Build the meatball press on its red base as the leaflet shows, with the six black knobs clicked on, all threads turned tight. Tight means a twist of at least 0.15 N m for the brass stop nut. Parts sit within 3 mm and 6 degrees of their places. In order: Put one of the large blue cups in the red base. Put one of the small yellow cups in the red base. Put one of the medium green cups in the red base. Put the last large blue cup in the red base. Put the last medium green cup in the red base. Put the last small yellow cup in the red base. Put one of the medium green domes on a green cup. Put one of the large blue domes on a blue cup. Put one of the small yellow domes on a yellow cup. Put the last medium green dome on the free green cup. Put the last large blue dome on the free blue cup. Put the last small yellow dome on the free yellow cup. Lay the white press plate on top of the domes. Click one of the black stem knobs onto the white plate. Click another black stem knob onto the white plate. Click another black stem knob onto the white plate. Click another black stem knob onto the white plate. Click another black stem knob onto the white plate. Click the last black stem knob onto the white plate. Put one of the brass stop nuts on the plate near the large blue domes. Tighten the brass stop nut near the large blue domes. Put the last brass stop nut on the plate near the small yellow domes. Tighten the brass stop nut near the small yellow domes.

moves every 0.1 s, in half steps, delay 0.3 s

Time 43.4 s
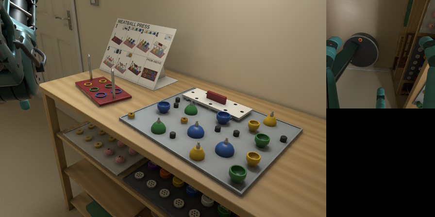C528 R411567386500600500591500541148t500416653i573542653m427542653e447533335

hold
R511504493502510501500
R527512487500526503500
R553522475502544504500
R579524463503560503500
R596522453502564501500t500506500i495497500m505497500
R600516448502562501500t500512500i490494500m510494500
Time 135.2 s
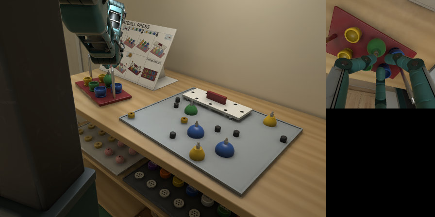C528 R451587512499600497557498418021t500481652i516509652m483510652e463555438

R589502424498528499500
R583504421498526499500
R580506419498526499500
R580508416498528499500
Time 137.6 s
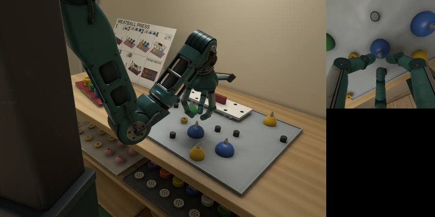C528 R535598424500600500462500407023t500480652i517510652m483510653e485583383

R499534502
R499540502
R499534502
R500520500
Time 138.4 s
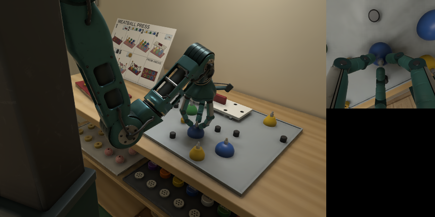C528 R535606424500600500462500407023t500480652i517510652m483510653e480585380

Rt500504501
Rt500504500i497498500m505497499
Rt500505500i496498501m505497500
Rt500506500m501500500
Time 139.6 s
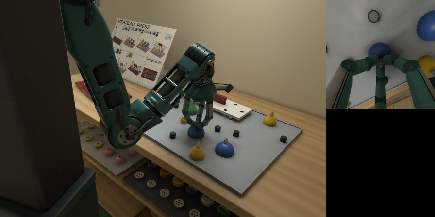C528 R535606424500600500462500407007t500488653i511506652m490506652e480585380

Rt500510495i489493494
R500496500t500511495i488493493m513493493
R500478500t500511494i487492492m514492492
R497456503t500512494i486492492m515491491
R487444515500496500500t500513493i485491491m516491490
R474446530500492500500t500514493i484491490m517490489
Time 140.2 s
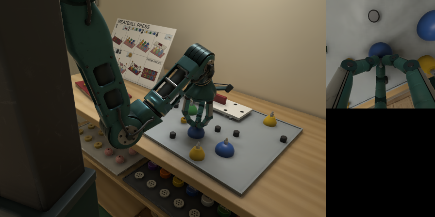C528 R535606424500600500462500407006t500489653i510506652m490506652e481584381

R454456553500484500500t500515492i484490489m518490488
R437466573500478500500i483490489m519489488
R428474583499476502500
R427478585500476503500
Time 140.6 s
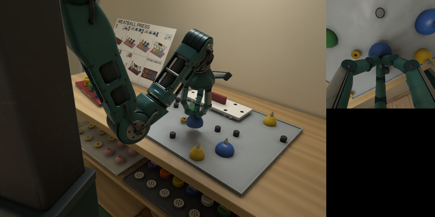C528 R531595428501600500466500406006t500489652i510506652m490506652e485583386

R427480585502476501500
R427482585502476501500
R426486584502476501500
R426486584502476501500
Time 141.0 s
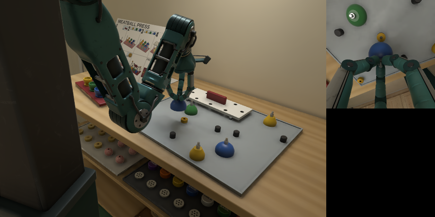C528 R516590446500600500483500401006t500489652i510506652m490506652e484580396

R424486585500476500500
R424488585500474500500
R426488584502474501500
R424488582502474501500
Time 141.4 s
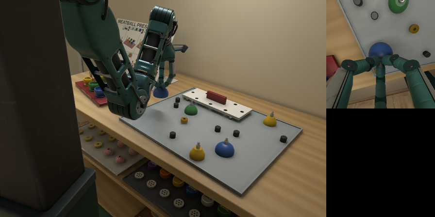C528 R501586464500600499501499400006t500489652i510506652m490506652e480576408

R424488582502476501500
R424490582502476501500
R423494581502474501500
R421498574502472501500
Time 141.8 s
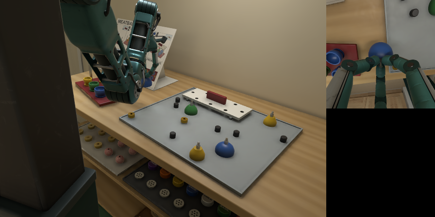C528 R484584481500600499520499402006t500489652i510506652m490506652e475570420

R418506556502472501500
R419516536503474500500
R439526516503480500500
R466530503503488500500
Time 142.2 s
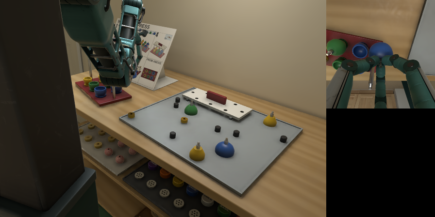C528 R467583498500600498538499408006t500489652i510506652m490506652e468563429

R489522498502494501500
R498508499t500516491i484490490m519489487
R502500501502500501500
hold
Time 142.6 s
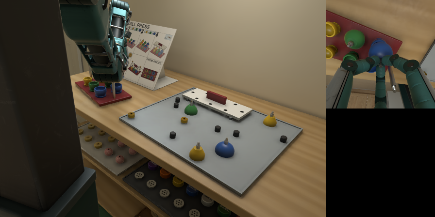C528 R456589501501600499549499413006t500489652i510506652m490506652e464564429

hold
R500510500
R498520499499500502500
R498526499
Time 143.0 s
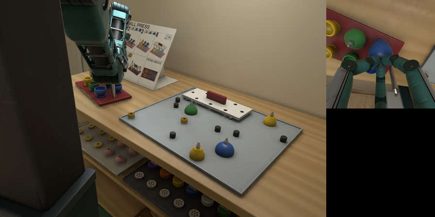C528 R456589501500600500550500413006t500489652i510506652m490506652e464564429

R500524500499500502500i484489490
R500518500i484489490
R500512500i484489490
R500508500i484489490
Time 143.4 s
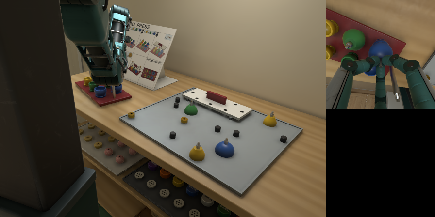C528 R456593501499600499550500413006t500489652i510506652m490506652e464566427

R500510500i484489490
R500510500i484489490
R500510500i484489490
Ri485489490
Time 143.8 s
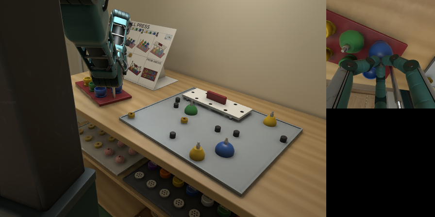C528 R456596501499600499550500413006t500489652i510506652m490506652e464566426

Ri485489490m520489487
Ri485489490
Ri485489490
Rt500512494i488492493m515492491
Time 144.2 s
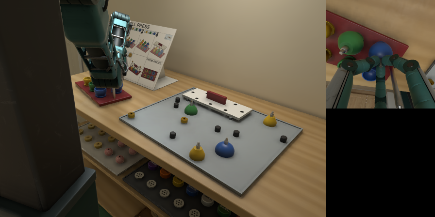C528 R456597501499600499550500413006t500489652i510506652m490506652e464566426

Rt500504498i496497498m505497497
Rt500499500i501500500m499500500
Rt500499500i501501500
Rt500499500i502501500m499501500
Rt500498500i502501500m498501500
Rt500495499i505503500m495503500
R500502500t500494500i507504501m495503500
Rt500496500i504502500
hold
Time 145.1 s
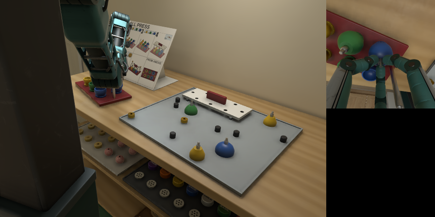C528 R456597501499600499550500413012t500486653i512507652m488507653e464567426

R500494500
R500474500
R503452500500502500500
R516440503500508500500
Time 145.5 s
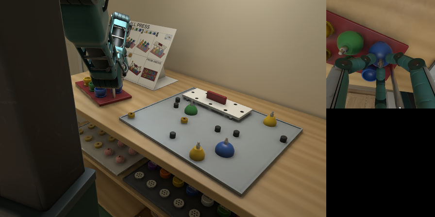C528 R456598501499600499550500413022t500481653i517510652m483510653e464567426

R532442506497514500500t500499500i501500500m499500500
R554458496497522500500
R568476479498528499500
R576492452500528500500
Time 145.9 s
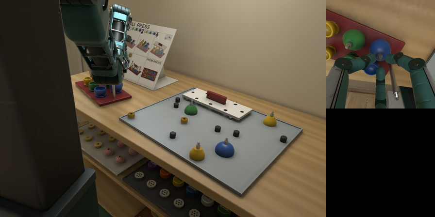C528 R458588501499600499547500412022t500481653i517510652m483510653e466563430

R574502426500526500500
R570510410501524498500
R566512404500524497500
R564514404498524499500
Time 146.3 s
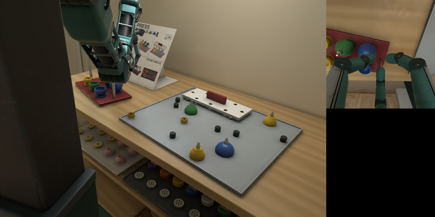C528 R472583495499600499529499404024t500480653i517510652m483510653e472567425

R564516407498524499500
R565516406498524499500
R565516406498524499500
R562516403498526499500
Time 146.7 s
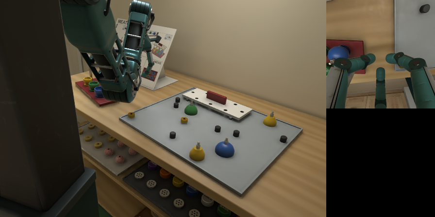C528 R486586475499600500512500401024t500480653i517510652m483510653e476576411

R562516403498526499500
R559514403498526499500
R559514403498528499500
R559514403498528499500
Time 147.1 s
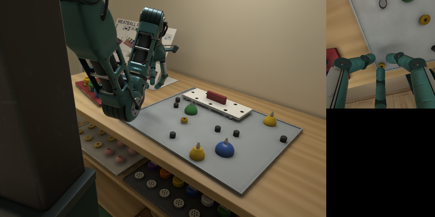C528 R500589455500600501493501400024t500480653i517510652m483510653e478581397

R561514402500528500500
R559514403500530500500
R558514402498530499500
R556512401498528499500
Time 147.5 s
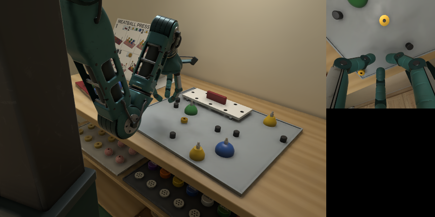C528 R512592434500600501473501404024t500480653i517510652m483510653e478584384

R555510399498528499500
R549506400497528500500
R542506405496526499500
R533512428496518499500
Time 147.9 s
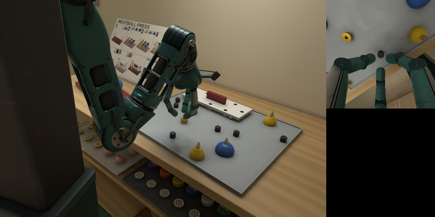C528 R524594414500600502453502412024t500480653i517510652m483510653e476586376

R521520454497512500500
R510516479
R502506494498502499500
hold
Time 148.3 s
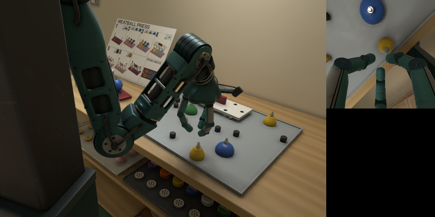C528 R532596396500600501440500420024t500480653i517510652m483510653e476586373

hold
R499518502
R499536502
R499542502
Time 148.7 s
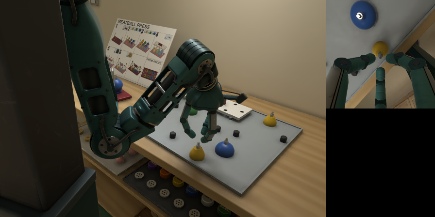C528 R533598395500600500438500422024t500480653i517510652m483510653e475586373

R499534502
R499520502
R500508500
hold
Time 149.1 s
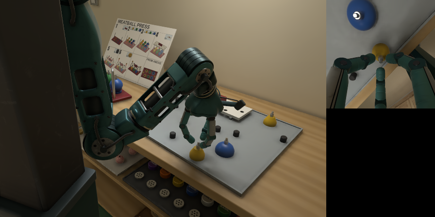C528 R533604395500600500438500421024t500480653i517510652m482510653e470587372

Rt500503500i498499500m503498500
Rt500505500i496498500m505497500
Rt500505500
Rt500505500i496498500m505497500
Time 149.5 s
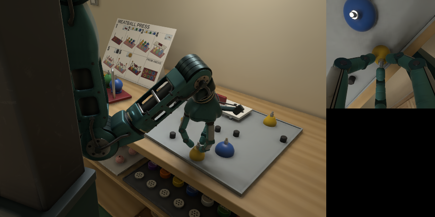C528 R532606395500600500438500421023t500480653i517510652m483510653e469587372

Rt500505500i496498500m505497500
Rt500505500i496498500m505497500
Rt500505500i496498500m501499499
Rt500504497i495497497m506496496
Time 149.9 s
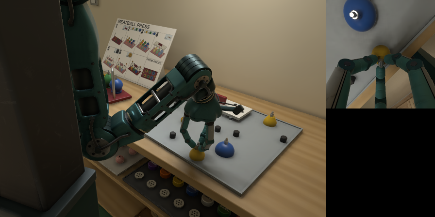C528 R532606395500600500438500421012t500486653i513508652m488507653e469587372

Rt500509495i489494493m513492492
Rt500511494i486492491m516491491
Ri487493492m514492491
Rm514492492
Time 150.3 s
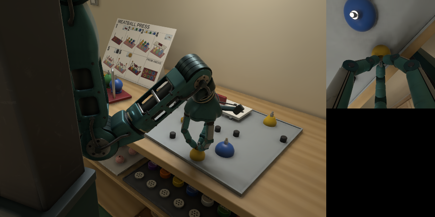C528 R532606395500600500438500421008t500489653i511507653m490506653e469587372

hold
hold
R500478500
R497456503
R494450516500496500500
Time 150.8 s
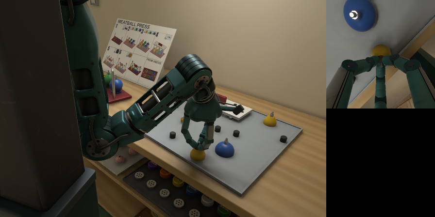C528 R532606395500600500438500421006t500489652i511506652m490506652e469587372

R487456534500490500500
R475470563500484500500
R463484587500478500500
R455492598500474500500
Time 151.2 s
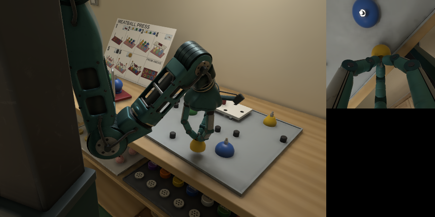C528 R531597398500600500441500420006t500489652i511506652m490506652e475586373

R452496602502472501500t500512493i486492491m515491490
R451496600502474501500t500513493i484491490m517490489
R449492599500474500500t500514492i482490489m519489488
R445490598501474498500
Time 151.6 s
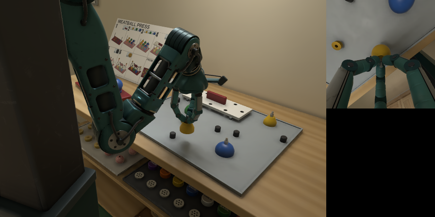C528 R522595418501600500456500410006t500489652i511506652m490506652e476585379

R445490598503472500500
R446490596503474500500
R445488598501474498500
R445490598501476498500
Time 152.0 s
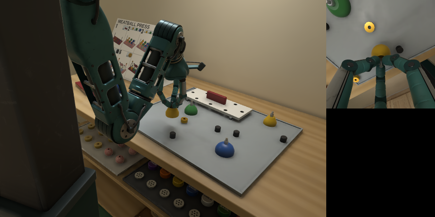C528 R511593438501600499474500403006t500490652i511506652m491505652e477584387

R446492596503476500500
R445492595503476500500
R444492597503478500500
R442492595502480501500
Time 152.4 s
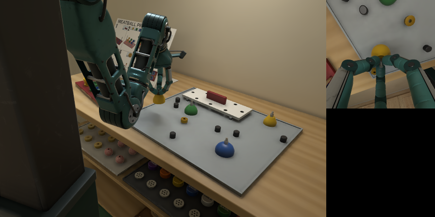C528 R500591459503600500492500400006t500490652i511506652m491505652e477581400

R441490594502482501500
R441490594503482500500
R441490594503484500500
R440488591502486501500
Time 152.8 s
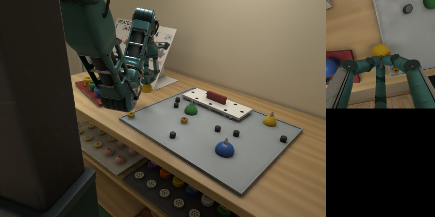C528 R487589479502600500507500400006t500490652i511506652m491505652e475575413

R440488591502486501500
R442488592503486500500
R442490592504488501500
R439490593504488501500
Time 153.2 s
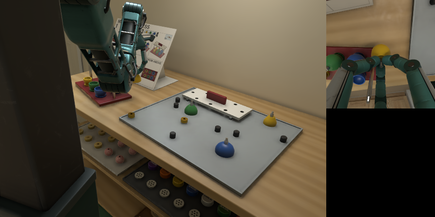C528 R474587498502600501518500402006t500490652i511506652m491505652e470566426

R433492587502488501500
R424494577502488501500
R416496565502490501500
R407502547500490503500
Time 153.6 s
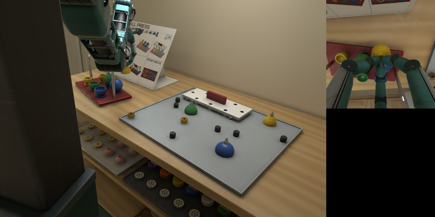C528 R460585517502600501527501404006t500490652i511506652m491505652e464553439

R407510531500490503500
R428520517500492503500
R457524508499494502500
R482516503
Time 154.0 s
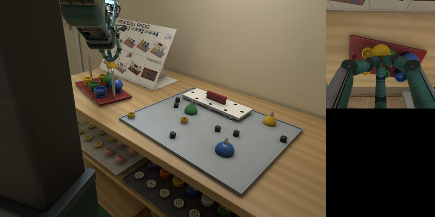C528 R441586528501600500535500406006t500490652i511506652m491505652e455540447

Rt500510495i488493493m513493492
hold
R501502498502500501500
hold
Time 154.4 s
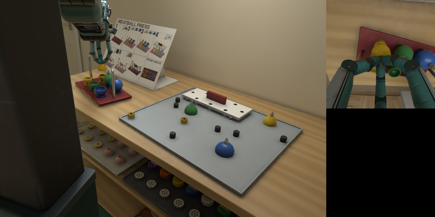C528 R435589529500600499537499407006t500490652i511506652m491505652e452537448

hold
R502508501497504503500
R502520501493508505500
R502524504492510506500
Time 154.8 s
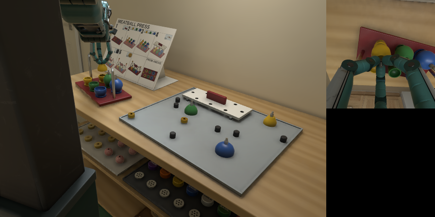C528 R435589529500600500537500407006t500489652i511506652m490506652e452538447

R500524503495510506500
R500518500497506503500t500511494i487493492m514492491
R500514500499502502500t500510495i488493493m513493492
R500510500m513493492
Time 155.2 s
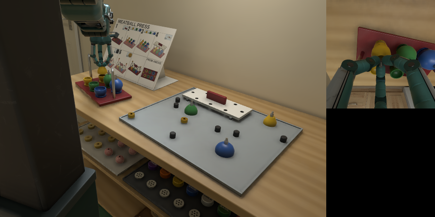C528 R435594529496600495531497405006t500489652i511506652m490506652e452532450

R500510500m513493492
R500510500
R500508500
R500504500
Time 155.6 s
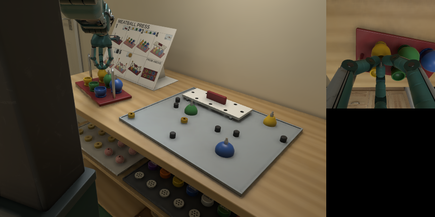C528 R435597529495600495531497405006t500489652i511506652m490506652e452531450

hold
Rt500512494i486492492m515492491
Rt500513492i484491490m517491489
R500504500t500510494i487493492m514492491
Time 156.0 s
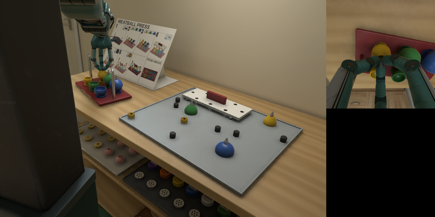C528 R435597529495600495531497405006t500489652i511506652m490506652e452531450

Rt500503499i496498498m505497498
Rt500499500i501500500m499500500
Rt500499500i501501500m499501500
Rt500498500i502501500m498501500
Rt500498500i502501500m498501500
Rt500494500i506503501m495503500
Ri507504502
